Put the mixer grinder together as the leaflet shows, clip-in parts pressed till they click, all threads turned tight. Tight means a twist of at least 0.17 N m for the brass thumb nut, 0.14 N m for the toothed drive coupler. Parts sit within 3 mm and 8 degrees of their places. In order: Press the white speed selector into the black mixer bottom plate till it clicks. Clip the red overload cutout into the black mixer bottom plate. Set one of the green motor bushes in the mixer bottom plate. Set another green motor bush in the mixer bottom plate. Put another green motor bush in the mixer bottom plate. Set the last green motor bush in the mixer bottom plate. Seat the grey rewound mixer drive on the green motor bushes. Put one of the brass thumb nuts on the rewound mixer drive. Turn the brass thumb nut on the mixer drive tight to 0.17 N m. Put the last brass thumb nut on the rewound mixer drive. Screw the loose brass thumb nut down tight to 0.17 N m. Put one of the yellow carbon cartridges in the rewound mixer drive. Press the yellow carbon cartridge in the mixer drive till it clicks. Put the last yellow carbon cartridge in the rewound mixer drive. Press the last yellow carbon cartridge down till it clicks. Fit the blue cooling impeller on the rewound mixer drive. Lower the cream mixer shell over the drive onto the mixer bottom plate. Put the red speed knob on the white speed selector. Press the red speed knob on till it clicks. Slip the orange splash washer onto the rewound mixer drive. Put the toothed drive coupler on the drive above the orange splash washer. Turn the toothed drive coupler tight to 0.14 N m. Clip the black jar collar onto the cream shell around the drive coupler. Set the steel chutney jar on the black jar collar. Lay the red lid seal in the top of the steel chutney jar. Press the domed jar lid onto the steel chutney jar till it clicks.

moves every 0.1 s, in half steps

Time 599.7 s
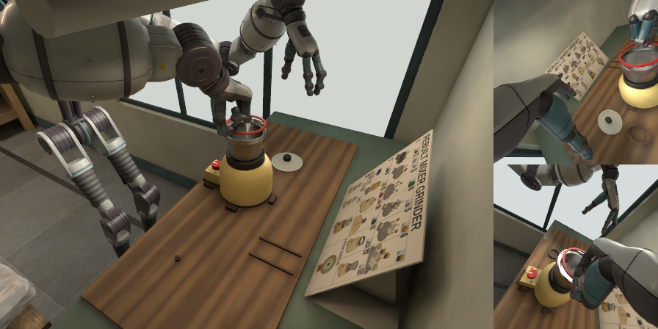C538 R489592401499600500563501578000t524547634i527567636m509555579e376516330 L538582462499600500448500586119t522514652i533372654m509370654e475595559

R500504500e500502500
R501498498
hold
hold
hold
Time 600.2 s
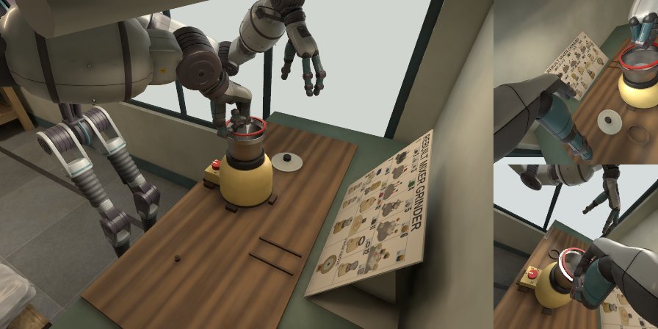C538 R488593401499600500563500578000t524547634i527567636m509555579e376517330 L538582462499600500448500586119t522514652i533372654m509370654e475594559

hold
hold
R497498496498500508500
R497498496494500515500
R498500499492500514500
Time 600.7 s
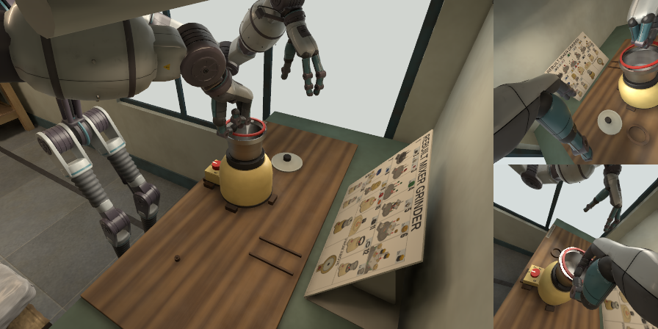C538 R488592400493600498562506578000t524547634i527567636m509555579e378515331 L538581462500600500448500586119t522514652i533372654m509370654e475594559

R501508503493500508500
R503512504
R503512504500500500500
R502510501503500499500
R502508501505500498500t501505498i502493496m500501499
